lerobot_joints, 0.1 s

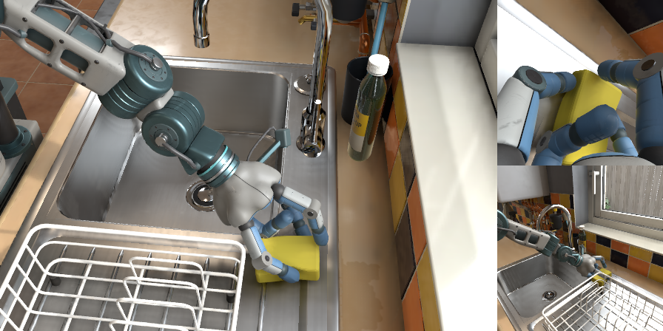R joints -92 4 26 110 12 -3 94, 136 721 27, 23 71 -67, 97 -21 10, 55, tips 0 -20 159, 39 0 158, 0 55 158, 23 0 98. Torso joints 555. Camera 587 696 669, -68 -8 -73, -11 99 0
{"j1.pos": -92.3, "j2.pos": 3.5, "j3.pos": 25.8, "j4.pos": 110.0, "j5.pos": 12.3, "j6.pos": -2.7, "j7.pos": 93.9, "grip.pos": 34, "thumb_x.pos": 0.0, "thumb_y.pos": -19.7, "thumb_z.pos": 158.7, "index_x.pos": 38.9, "index_y.pos": 0.0, "index_z.pos": 157.6, "middle_x.pos": 0.0, "middle_y.pos": 54.7, "middle_z.pos": 158.3, "ring_x.pos": 23.3, "ring_y.pos": 0.0, "ring_z.pos": 98.0, "t1.pos": 554.6}

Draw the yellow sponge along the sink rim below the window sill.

{"j1.pos": -92.3, "j2.pos": 3.5, "j3.pos": 25.9, "j4.pos": 110.0, "j5.pos": 12.3, "j6.pos": -2.6, "j7.pos": 93.9, "grip.pos": 25, "thumb_x.pos": 0.0, "thumb_y.pos": -19.1, "thumb_z.pos": 158.7, "index_x.pos": 38.7, "index_y.pos": 0.0, "index_z.pos": 157.6, "middle_x.pos": 0.0, "middle_y.pos": 49.0, "middle_z.pos": 157.8, "ring_x.pos": 23.8, "ring_y.pos": 0.0, "ring_z.pos": 98.7, "t1.pos": 554.6}
